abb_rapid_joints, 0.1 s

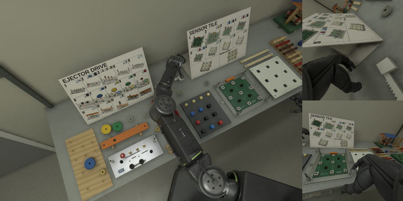R joints 99 60 -97 110 89 -43 51, 537 -139 162, -10 49 -87, 98 20 1, 31, tips 13 10 105, 12 70 105, 5 37 62, -8 34 55, -18 33 50. L joints 93 54 -110 59 101 -34 -34, 671 454 50, 18 32 -93, -87 49 0, 39, tips 13 -13 104, 20 -65 105, 6 -65 105, -8 -34 55, -18 -33 50. Torso joints 643. Base. Camera 16 405 940, 39 13 -91, 31 -95 0
T_ROB_R: MoveAbsJ [99.3,59.7,-96.6,110.0,89.3,-43.3,51.2], vmax, fine, tool0;
T_ROB_R: g_MoveTo 31.2;
T_ROB_R: Set_thumb [12.6,9.5,104.5];
T_ROB_R: Set_index [12.3,69.7,105.4];
T_ROB_R: Set_middle [5.1,37.0,62.5];
T_ROB_R: Set_ring [-8.3,33.6,55.5];
T_ROB_R: Set_little [-18.0,32.9,50.2];
T_ROB_L: MoveAbsJ [93.5,54.3,-110.2,59.3,100.8,-33.8,-33.7], vmax, fine, tool0;
T_ROB_L: g_MoveTo 39.3;
T_ROB_L: Set_thumb [12.7,-13.3,104.2];
T_ROB_L: Set_index [20.1,-65.1,105.3];
T_ROB_L: Set_middle [5.8,-65.2,105.0];
T_ROB_L: Set_ring [-8.1,-34.0,55.2];
T_ROB_L: Set_little [-18.0,-33.0,49.8];
Set_torso [642.5];
Set_base [0.0,0.0,0.0];

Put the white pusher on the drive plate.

T_ROB_R: MoveAbsJ [99.3,59.6,-96.6,110.0,89.4,-43.3,51.2], vmax, fine, tool0;
T_ROB_R: g_MoveTo 31.9;
T_ROB_R: Set_thumb [12.5,9.5,104.5];
T_ROB_R: Set_index [12.4,69.5,105.4];
T_ROB_R: Set_middle [5.1,37.0,61.8];
T_ROB_R: Set_ring [-8.3,33.6,55.4];
T_ROB_R: Set_little [-17.8,32.9,50.3];
T_ROB_L: MoveAbsJ [93.7,54.7,-110.6,60.6,100.1,-33.5,-33.1], vmax, fine, tool0;
T_ROB_L: g_MoveTo 39.0;
T_ROB_L: Set_thumb [12.8,-14.0,104.2];
T_ROB_L: Set_index [20.0,-64.3,105.3];
T_ROB_L: Set_middle [5.8,-64.4,105.0];
T_ROB_L: Set_ring [-8.2,-34.0,55.2];
T_ROB_L: Set_little [-17.9,-33.0,49.8];
